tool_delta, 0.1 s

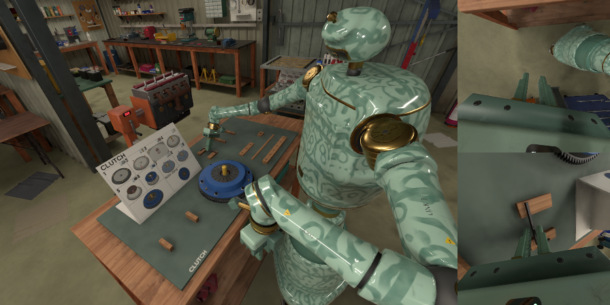R -171 717 1024, -28 87 -41, -49 -50 -72, 13. L 51 542 293, 0 100 0, 78 0 62, 21. Base. Camera 750, -4 59 80, 100 7 0

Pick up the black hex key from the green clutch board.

R501500501501500500488 L500500500 B500500500
